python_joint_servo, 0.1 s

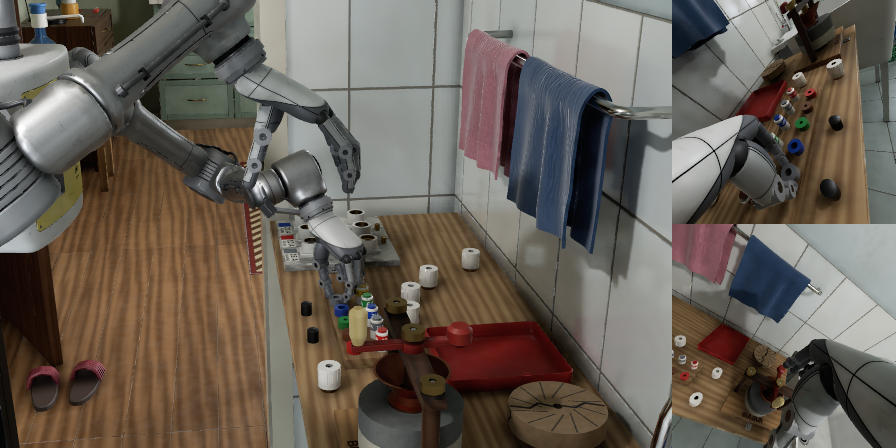R joints 68 82 -31 114 -99 92 -133, 536 -290 1168, 0 0 -100, 100 0 0, 104, tips 9 -10 133, 25 112 135, 7 113 135, -11 113 131. L joints 31 42 -46 123 35 -72 30, 569 120 817, 0 0 -100, -79 61 0, 11, tips 15 -30 134, 17 -68 135, 7 -47 78, -11 -43 69. Torso joints 688. Base. Camera 625 -1321 1492, -4 94 -35, 100 4 0
right.servo_j([1.194, 1.423, -0.547, 1.988, -1.723, 1.602, -2.319])
right.gripper.move(0.104)
right.move_thumb(0.009, -0.010, 0.133)
right.move_index(0.025, 0.112, 0.135)
right.move_middle(0.007, 0.113, 0.135)
right.move_ring(-0.011, 0.113, 0.131)
left.servo_j([0.540, 0.730, -0.802, 2.139, 0.618, -1.256, 0.517])
left.gripper.move(0.011)
left.move_thumb(0.015, -0.030, 0.134)
left.move_index(0.017, -0.068, 0.135)
left.move_middle(0.007, -0.047, 0.078)
left.move_ring(-0.011, -0.043, 0.069)
torso.move(0.688)
base.move(0.000, 0.000, 0.000)

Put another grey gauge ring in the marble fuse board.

left.servo_j([0.549, 0.736, -0.794, 2.152, 0.631, -1.270, 0.523])
left.gripper.move(0.000)
left.move_thumb(0.016, -0.041, 0.131)
left.move_index(0.018, -0.058, 0.132)
left.move_middle(0.007, -0.047, 0.076)
left.move_ring(-0.011, -0.043, 0.066)
